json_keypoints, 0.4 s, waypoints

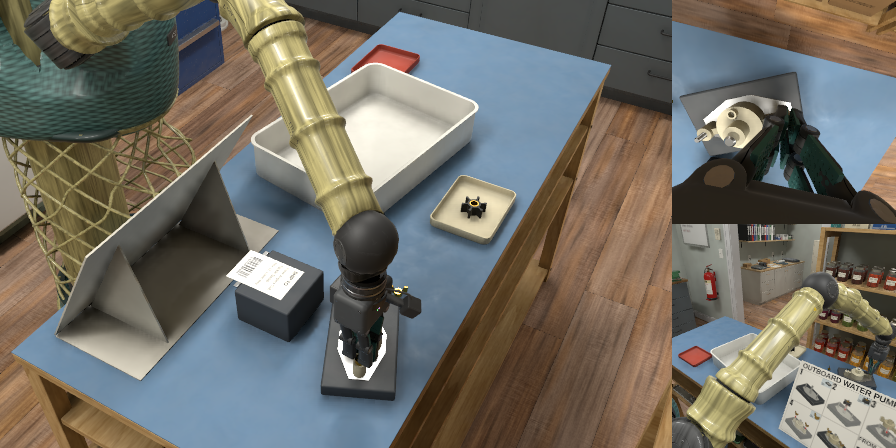R 736 -768 88, -1 0 -100, -43 -90 0, 3. Base. Camera 799 -1484 989, -11 74 -67, 99 15 0
{"arm": {"points": [737.0, -768.8, 208.5, 741.0, -757.9, 88.5, 731.0, -778.9, 88.5]}, "base": [0.0, 0.0, 0.000]}

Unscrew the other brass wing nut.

{"arm": {"points": [737.5, -768.9, 208.5, 733.1, -758.8, 88.6, 741.1, -777.1, 88.4]}, "base": [0.1, 0.0, 0.000]}
